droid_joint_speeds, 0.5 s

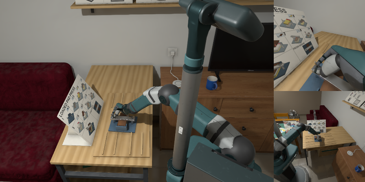R joints -80 70 70 -10 51, 161 756 91, -39 44 -81, 75 66 0, 4, tips 15 33 124, 16 58 126, 6 45 63. Torso joints 756. Base. Camera -526 -1 1099, 61 48 -63, 59 -80 -4

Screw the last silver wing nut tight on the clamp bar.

[0.00, 0.00, 0.00, 0.00, 0.00, 0.80, -0.001, -0.018, 0.000, -0.001, 0.025, 0.000, 0.000, -0.003, 0.015, 0.000, 0.000, 0.000, 0.000]
